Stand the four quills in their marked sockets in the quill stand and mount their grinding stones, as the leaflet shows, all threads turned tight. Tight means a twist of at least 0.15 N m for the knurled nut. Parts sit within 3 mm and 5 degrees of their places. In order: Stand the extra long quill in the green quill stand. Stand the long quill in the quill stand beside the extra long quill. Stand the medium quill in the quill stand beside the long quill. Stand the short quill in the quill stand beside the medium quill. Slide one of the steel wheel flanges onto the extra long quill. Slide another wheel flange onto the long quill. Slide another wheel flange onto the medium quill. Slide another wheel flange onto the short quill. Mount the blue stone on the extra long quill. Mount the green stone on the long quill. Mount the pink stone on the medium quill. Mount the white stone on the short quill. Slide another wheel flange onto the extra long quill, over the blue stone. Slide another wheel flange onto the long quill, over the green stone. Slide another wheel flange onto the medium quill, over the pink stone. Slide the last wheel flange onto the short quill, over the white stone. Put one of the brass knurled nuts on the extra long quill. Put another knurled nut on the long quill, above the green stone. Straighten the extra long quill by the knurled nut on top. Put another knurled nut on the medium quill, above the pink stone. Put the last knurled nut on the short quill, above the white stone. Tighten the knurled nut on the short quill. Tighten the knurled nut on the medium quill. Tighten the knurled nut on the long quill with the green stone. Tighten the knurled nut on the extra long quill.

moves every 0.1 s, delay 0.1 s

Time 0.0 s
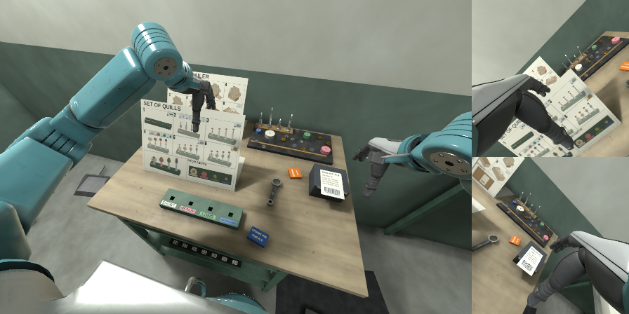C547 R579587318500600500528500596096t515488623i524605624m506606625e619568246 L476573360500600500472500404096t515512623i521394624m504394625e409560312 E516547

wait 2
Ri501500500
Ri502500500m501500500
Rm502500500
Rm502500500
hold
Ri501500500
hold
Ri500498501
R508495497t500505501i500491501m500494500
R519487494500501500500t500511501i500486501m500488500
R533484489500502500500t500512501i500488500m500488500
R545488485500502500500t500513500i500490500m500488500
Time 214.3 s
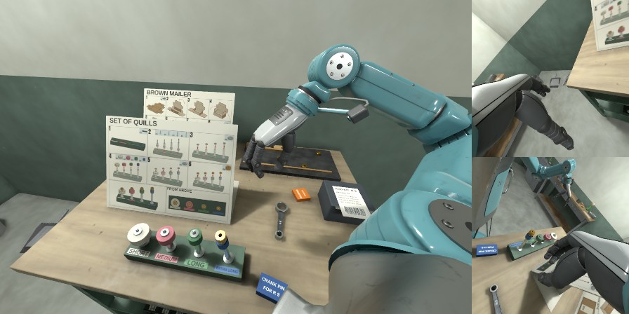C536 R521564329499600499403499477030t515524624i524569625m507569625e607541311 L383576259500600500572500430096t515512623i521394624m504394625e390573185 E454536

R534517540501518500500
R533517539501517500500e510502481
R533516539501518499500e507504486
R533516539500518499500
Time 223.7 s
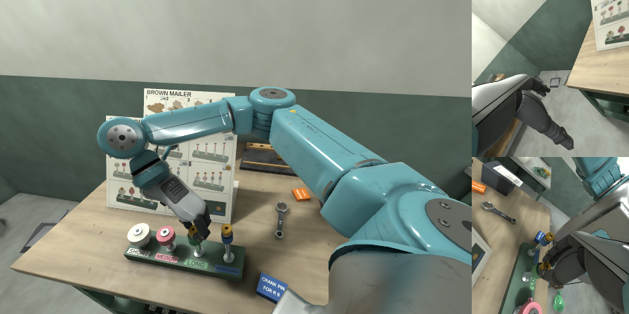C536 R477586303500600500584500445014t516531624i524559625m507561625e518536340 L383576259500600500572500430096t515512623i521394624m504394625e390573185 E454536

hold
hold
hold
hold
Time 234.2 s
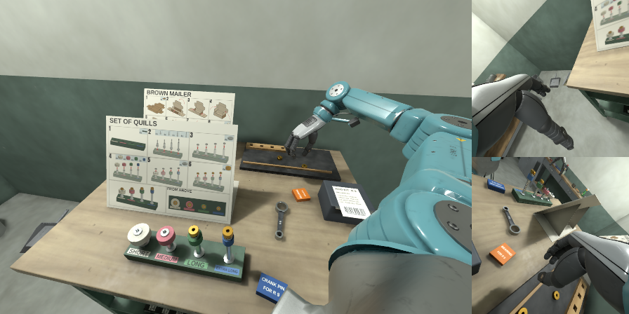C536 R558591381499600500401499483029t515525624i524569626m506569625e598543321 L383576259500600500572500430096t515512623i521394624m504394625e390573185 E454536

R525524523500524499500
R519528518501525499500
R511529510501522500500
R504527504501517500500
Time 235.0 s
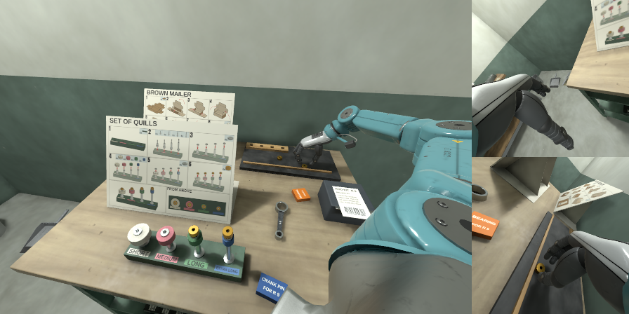C536 R571609393500600500406500535029t515525624i524569626m506569625e600544319 L383576259500600500572500430096t515512623i521394624m504394625e391573185 E454536

R499505499t500502500i500498500m500499500
R499511500t500506500i500494500m500495500
R499511500
R500507500t500505500i500494500m500495500
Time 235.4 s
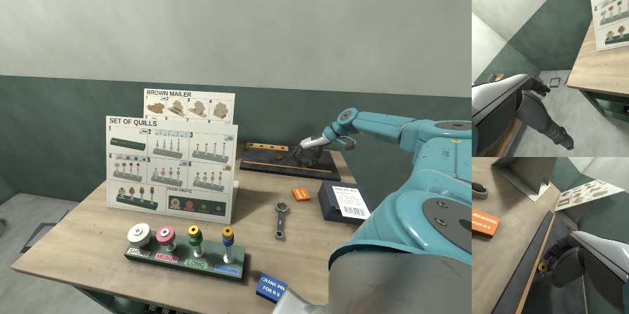C536 R571612392500600500406500535023t516528625i524565626m506566625e600545320 L383576259500600500572500430096t515512623i521394624m504394625e390573185 E454536

Rt500504500i500494500m500495500
Rt500499500i500499500m500495500
Rm500495500
Rm500495500
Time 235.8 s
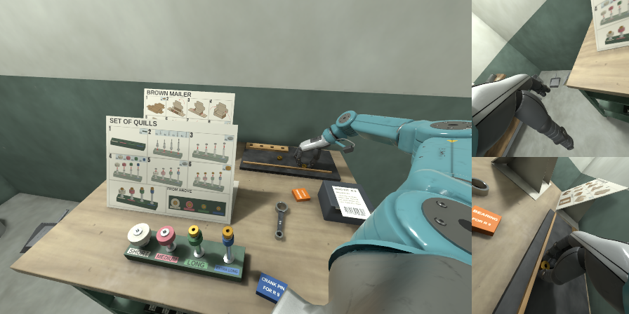C536 R571613392500600500406500535017t515529625i524562626m506560625e600545320 L383576259500600500572500430096t515512623i521394624m504394625e391573185 E454536

Rt500503499i499497499m500500499
Rt500508498i499495499m500500499
R501500502t500509498m500500499
R502500504m500498499
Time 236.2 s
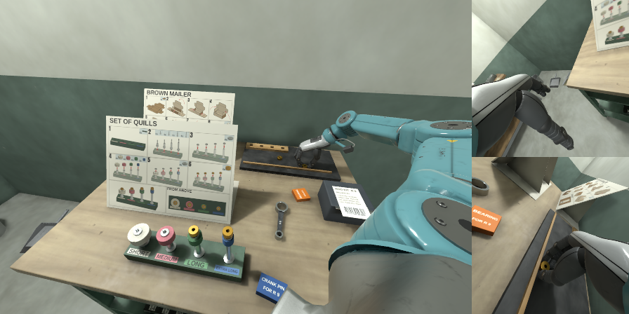C536 R571613392500600500406500535015t515530624i524561626m506559625e599545320 L383576259500600500572500430096t515512623i521394624m504394625e390573185 E454536

R503500505t501508498i499495498m500497499
R503500505
R502500504
hold
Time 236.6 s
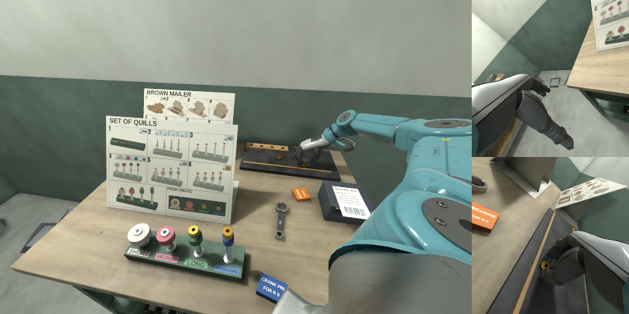C536 R572613394500600500406500535014t515531624i524561625m506559625e598545322 L383576259500600500572500430096t515512623i521394624m504394625e390573185 E454536

R500500500
hold
Rt501505499i500496499m500498499
Rt500502500i500499500m500499500
R500499500t500499500i500501500m500501500
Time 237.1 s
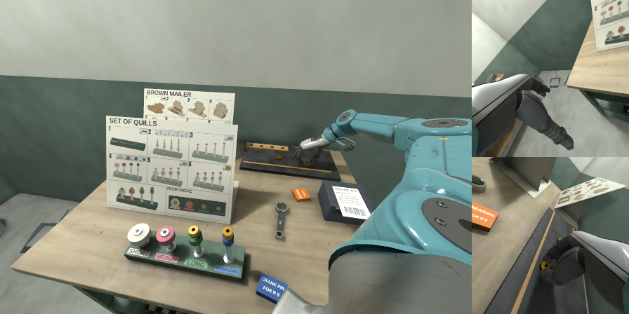C536 R572613395500600500406500535015t515531624i524561625m506559625e598545322 L383576259500600500572500430096t515512623i521394624m504394625e390573185 E454536

R500498500t500499500i499501500m500502500
R500497500t500498500i500502500m500502500
Rt500498500i500503500m500503500
Rt500495500i500506500m500507500
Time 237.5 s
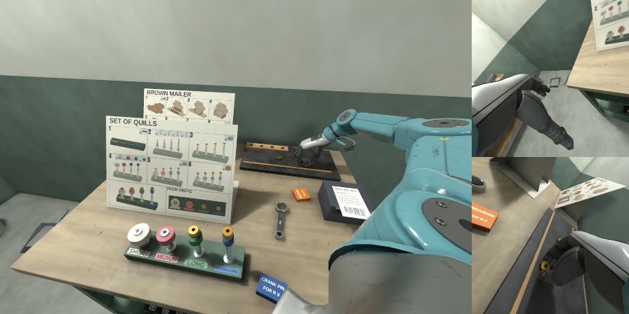C536 R572613395500600500406500535019t514529624i524564626m506561625e598545322 L383576259500600500572500430096t515512623i521394624m504394625e390573185 E454536

Rt500496500m500507500
Rt501498500i500503500
R500497500
R500484500m500501500
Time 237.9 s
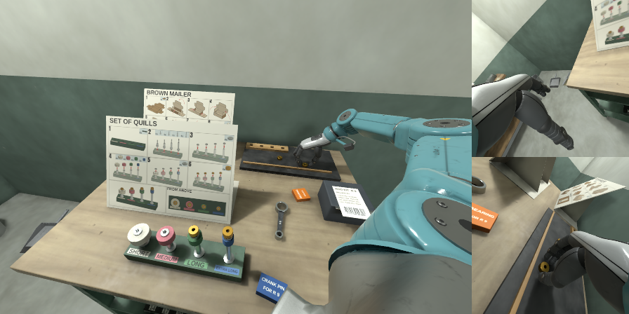C536 R572613395500600500406500535029t515525624i524569626m506568625e598545322 L383576259500600500572500430096t515512623i521394624m504394625e391573185 E454536

R500470500
R500459500
R500453500500499500500
R500450500
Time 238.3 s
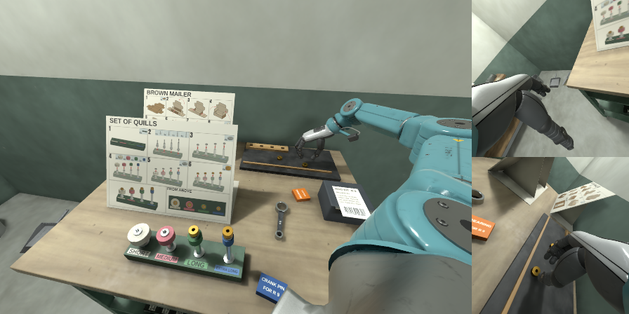C536 R572601395500600501406500535029t515525624i524569626m506569625e600544319 L383576259500600500572500430096t515512623i521394624m504394625e390573185 E454536

R500451500499499500500e498498503
R500456499e496499505
R500467500500499500500
R500498500
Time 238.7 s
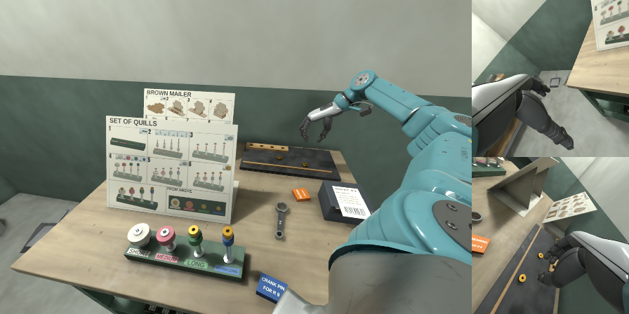C536 R572579394500600500406500534029t515525624i524569626m506569625e599542320 L383576259500600500572500430096t515512623i521394624m504394625e391573185 E454536

R500529500
R501544500499499500500
R500544500
R500543500500499500500
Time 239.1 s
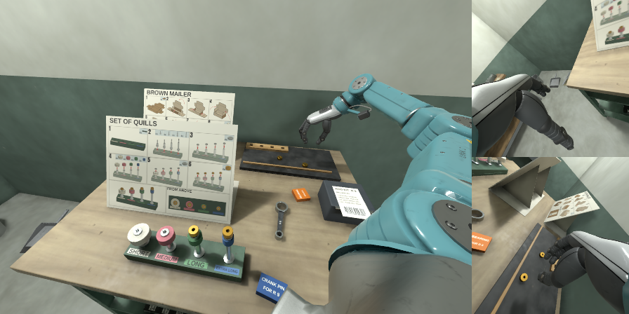C536 R572590394500600500405500532029t515525624i524569626m506569625e600543320 L383576259500600500572500430096t515512623i521394624m504394625e390573185 E454536

R500541500
R500536500501499500500
R500528500
R501516500
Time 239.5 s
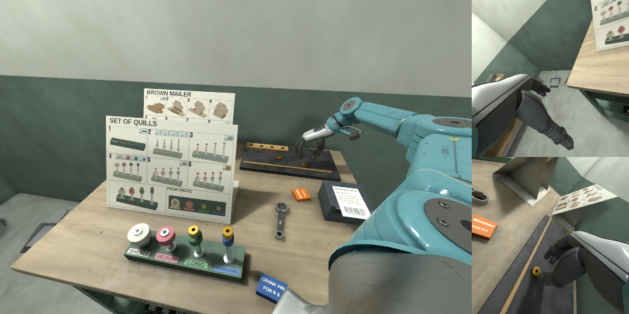C536 R572607394500600500405500531029t515525624i524569626m506569625e598544321 L383576259500600500572500430096t515512623i521394624m504394625e390573185 E454536

hold
hold
R499500500
R499501500t500503500i500496500m500498500
R499507499t500505500i500494500m500495500
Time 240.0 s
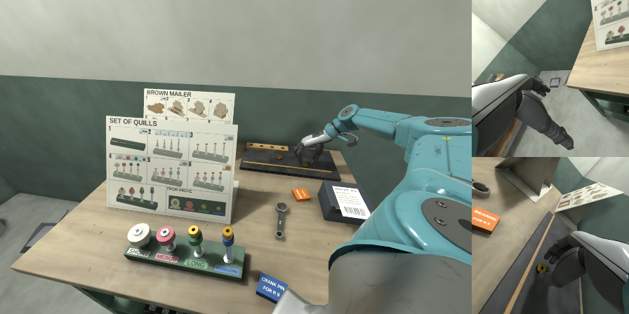C536 R572609394500600500405500531029t515525624i524569626m506569625e598544322 L383576259500600500572500430096t515512623i521394624m504394625e390573185 E454536

R500512499t500505500i500494500
R500511500t500505500i500494500m500495500
R500506500t500504500i500494500m500495500
R500503500t499500500i500494500m500495500
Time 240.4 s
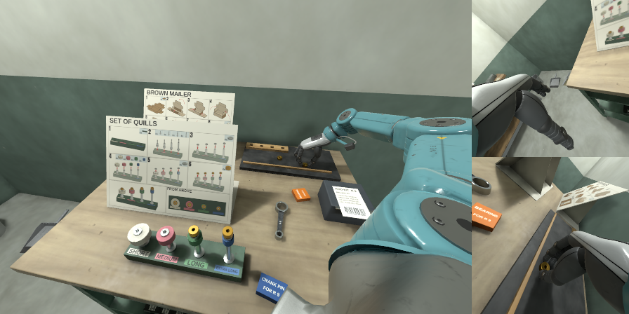C536 R572613394500600500405500531018t515530625i524562626m506564625e597545323 L383576259500600500572500430096t515512623i521394624m504394625e390573185 E454536

Rt500503499i499497499m500499500
Rt501509497i499496498m500498498
R501501500t501515496i499495498m500496498
Rt501516495i499493497m500495497
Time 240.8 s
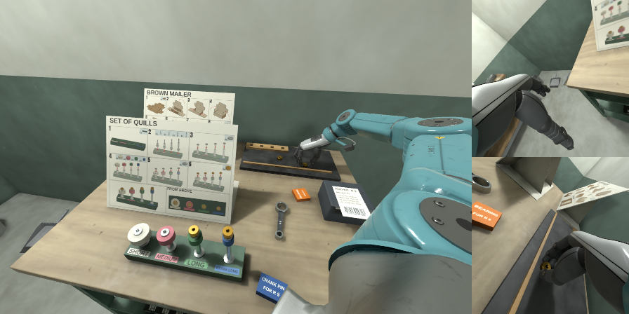C536 R572613394500600500405500531014t515532624i524560626m506561625e597545323 L383576259500600500572500430096t515512623i521394624m504394625e390573185 E454536

Rm500494498
Ri498492498
R500498500t502513496i498492498
R499487498500497500500
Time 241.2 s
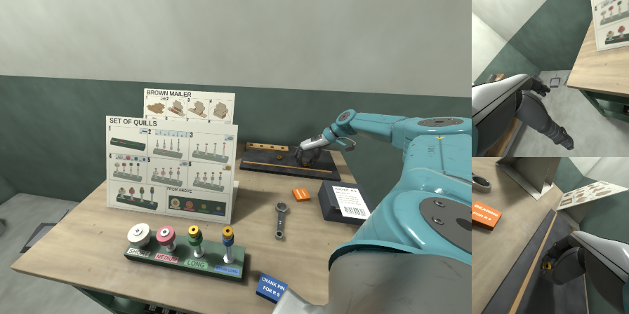C536 R572613394500600500405500531013t515533624i524560626m507562625e597545323 L383576259500600500572500430096t515512623i521394624m504394625e391573185 E454536

R495475495500493500500
R487471483500489500500
R478473471500486500500e516502482
R472479462499484500500e516503481
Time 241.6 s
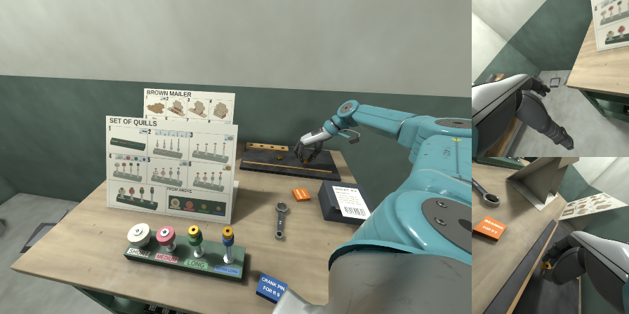C536 R567602387500600501401500517013t515533624i524560626m507562625e601544318 L383576259500600500572500430096t515512623i521394624m504394625e390573185 E454536

R469484458499483500500e513503483
R467486457499483500500e511502484
R467487456499483500500
R466487456499483501500
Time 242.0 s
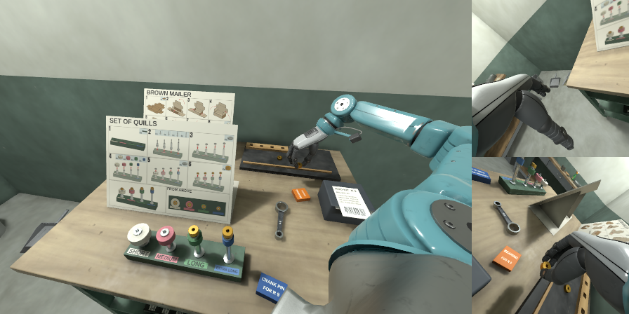C536 R553596369501600501400501492013t515533624i524560626m507562625e606545311 L383576259500600500572500430096t515512623i521394624m504394625e390573185 E454536

R466488457499483501500
R465487458499483501500
R463487459499483501500
R461487461499483500500
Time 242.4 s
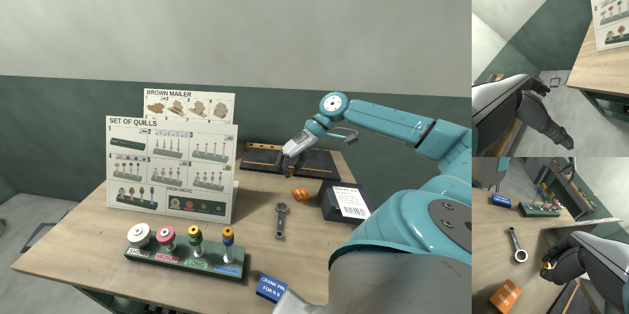C536 R541591354500600501404501471013t515533624i524560626m507562625e607545309 L383576259500600500572500430096t515512623i521394624m504394625e390573185 E454536

R460487463499483500500
R458486464499483501500
R457486466499484501500
R456487468499484500500
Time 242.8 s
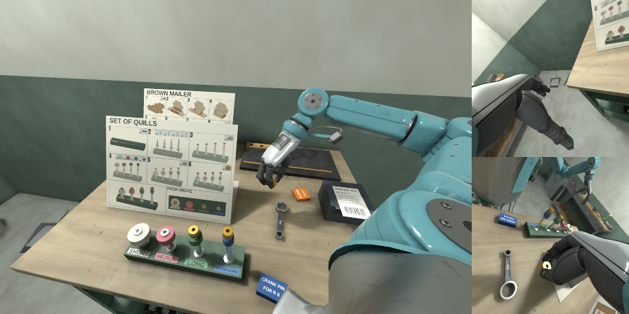C536 R521584336500600501416501446013t515533624i524560626m507562625e601542318 L383576259500600500572500430096t515512623i521394624m504394625e390573185 E454536

R455487471499484500500t503513496m499493497
R454487473499483501500
R453487474499483501500
R451487476500484500500e448487533
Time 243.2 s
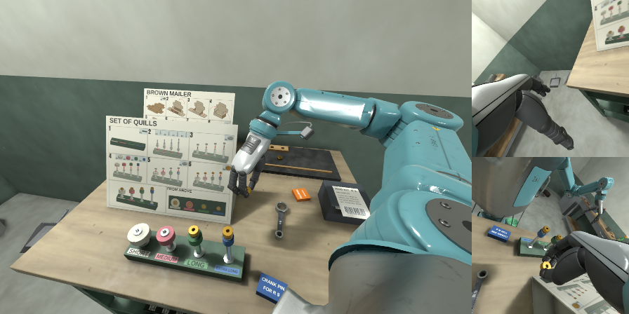C536 R502579324500600500432500427013t516533624i524560626m506561625e584540333 L383576259500600500572500430096t515512623i521394624m504394625e390573185 E454536

R450486479500484500500
R450486480500484501500
R451488480499484501500
R452491480500484501500
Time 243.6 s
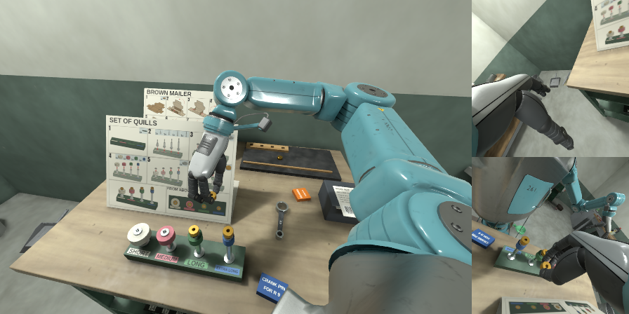C536 R480573315501600500451500413013t516533624i524560626m506561625e559534343 L383576259500600500572500430096t515512623i521394624m504394625e390573185 E454536

R453496481500483501500e438490505
R457504483500483501500
R463512485500484501500
R474522489500484500500
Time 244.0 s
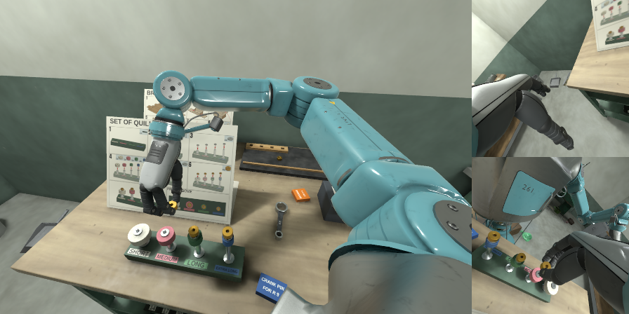C536 R462575308500600500474500403013t516533624i524560626m506561625e534533344 L383577259500600500572500430096t515512623i521394624m504394625e391573185 E454536

R484528494500484500500
R494529497500487501500
R499526499500491501500
R500516500
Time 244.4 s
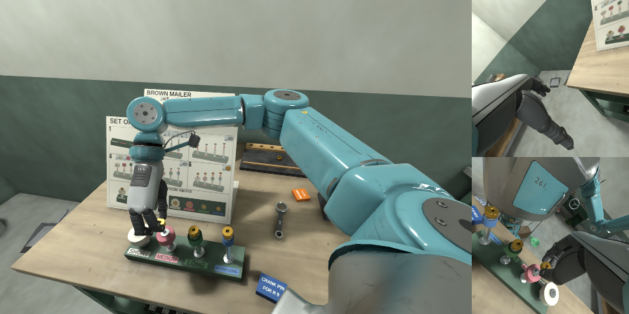C536 R458587306500600500493500400013t516533624i524560626m506561625e525539343 L383576259500600500572500430096t515512623i521394624m504394625e391573185 E454536

R500506500500498500500
hold
Rt501513496i498491497
hold
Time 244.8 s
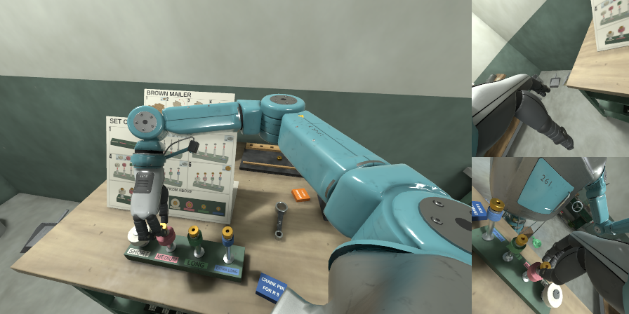C536 R458588306500600500495500400013t516533624i524560626m506561625e524540343 L383576259500600500572500430096t515512623i521394624m504394625e391573185 E454536

R500500501500501499500
R500501502500501497500e498497500
R500502502e498497500
R500502501e499499500
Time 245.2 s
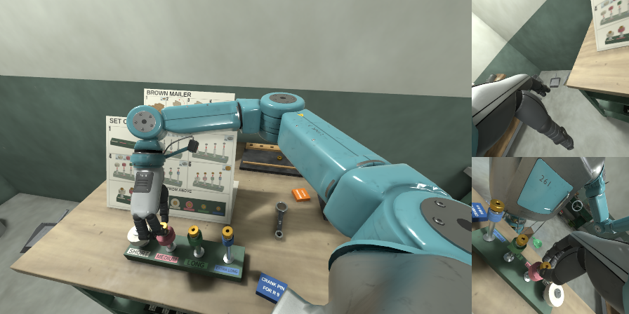C536 R458588307503600499494500400013t516533624i524560626m506561625e524539342 L383576259500600500572500430096t515512623i521394624m504394625e391573185 E454536

R500503500
R500505499
R500506500
R500504500
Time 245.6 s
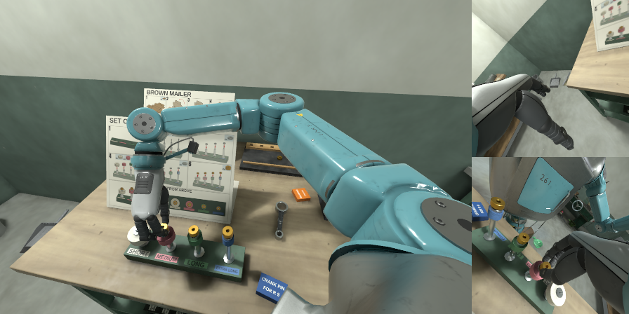C536 R458590307503600500494500400013t516533624i524560626m506561625e524540342 L383576259500600500572500430096t515512623i521394624m504394625e390573185 E454536

hold
hold
R500500500500506500500t500515495i498490496
R500501500500515500500t500516495i498489496m500493497
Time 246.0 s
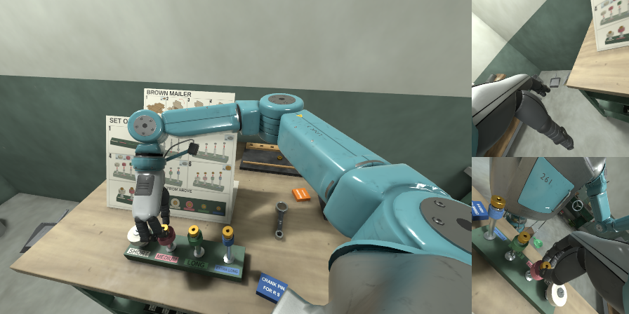C536 R458590307503600499491500400013t515533624i524559626m506561625e525540343 L383576259500600500572500430096t515512623i521394624m504394625e391573185 E454536

R500501501501530500500t501517495
R500501501501543500500t503517495e535489505
R500501500501549500500
R500501500501549500500
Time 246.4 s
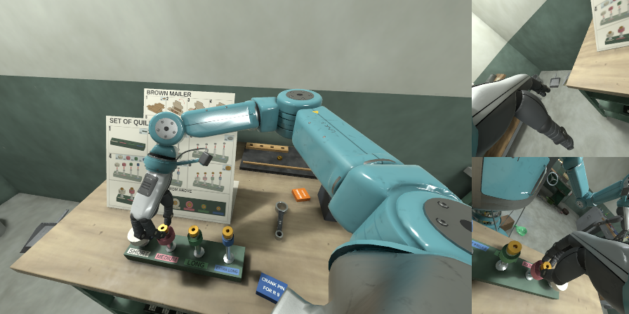C536 R458591307503600500440502420012t514533624i524558625m506561625e537537345 L383576259500600500572500430096t515512623i521394624m504394625e390573185 E454536

R500501500501546500500
R500501500501542500500
R501501500501540500500
R501501500500540500500
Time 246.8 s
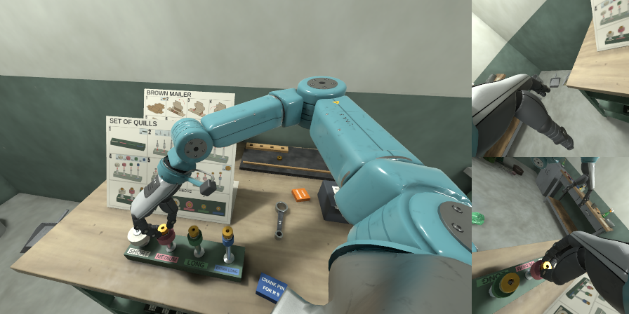C536 R458591307503600500404503471012t514533624i524558625m506561625e544531344 L383576259500600500572500430096t515512623i521394624m504394625e390573185 E454536

R500501501500541500500
R500501501501545499500t505517494
R499501500501549499500
R499501500502551499500
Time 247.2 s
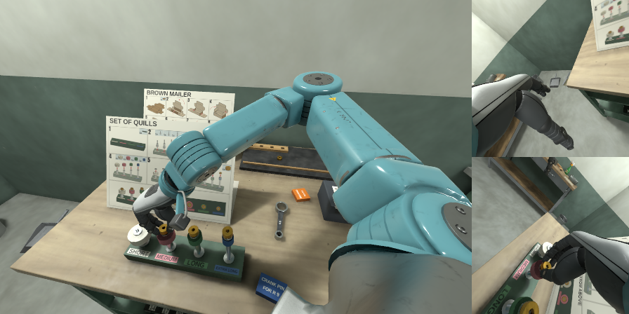C536 R458591307503600498406503535012t515533624i524558625m506561625e537530344 L383576259500600500572500430096t515512623i521394624m504394625e390573185 E454536

R500501500502551499500e449494491
R500501500502550499500
R500501500502547499500e451496484
R500500500502530499500
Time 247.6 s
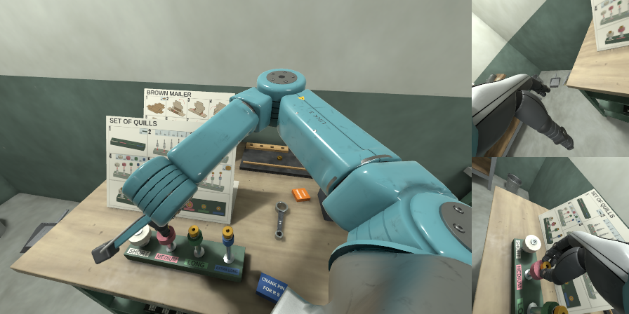C536 R458591307502600499453502588012t515533624i524558625m506561625e517528339 L383576259500600500572500430096t515512623i521394624m504394625e391573185 E454536

R500500500501512499500
hold
hold
hold
hold
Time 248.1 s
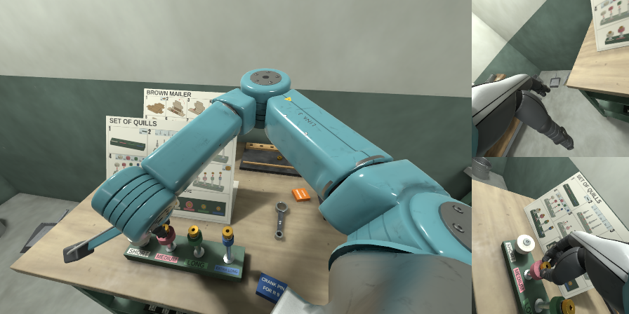C536 R458591307502600499462502593012t515533624i524559625m506561625e513528338 L383576259500600500572500430096t515512623i521394624m504394625e391573185 E454536

R501501500
hold
hold
R500501500
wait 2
R500501500500499500500t502509498i498495498m500496499
R500501500500498500500t500499500i500499500m500499500
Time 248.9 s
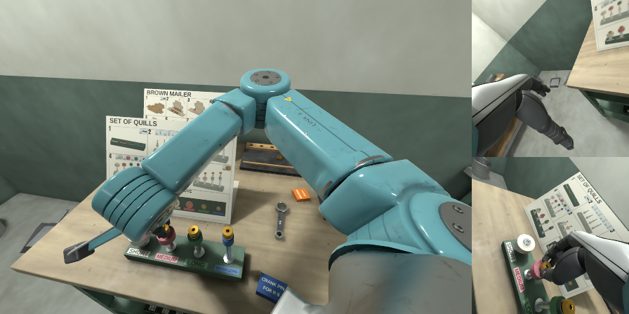C536 R458591307503600499462502593012t515533624i524559625m506561625e513528338 L383576259500600500572500430096t515512623i521394624m504394625e390573185 E454536

R500500500500498500500i500501500m500501500
R500497500500498500500t500499500i500502500m500502500
R500482500500496500500t500499500i500502500m500503500
R500464501500493500500t500498500i500503500m500503500
